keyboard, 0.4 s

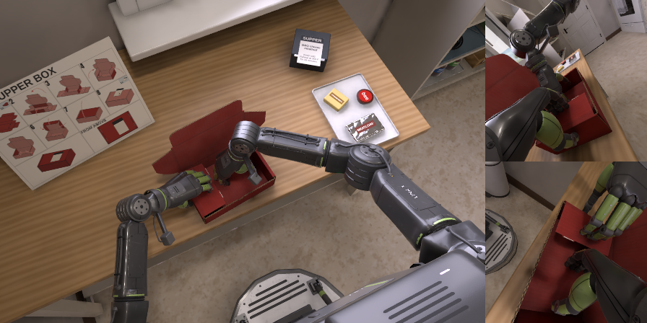R -2 1072 394, 37 92 11, -88 39 -27, 73, tips 15 3 124, 21 91 125, 4 91 125, -12 91 122, -27 93 108. L -116 1031 318, 22 96 17, -77 28 -57, 52, tips 15 -14 124, 21 -80 125, 3 -81 126, -13 -80 121, -27 -83 109. Base. Camera 1885, 1 92 38, 100 -1 0

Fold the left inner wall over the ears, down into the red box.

R> z12 middle -1 -1 0 L> d2 f17 s2 k6 e4 j8 x19 thumb 1 -13 -2 index 0 6 -1 middle 1 2 -1 ring 0 4 0 little 0 5 0
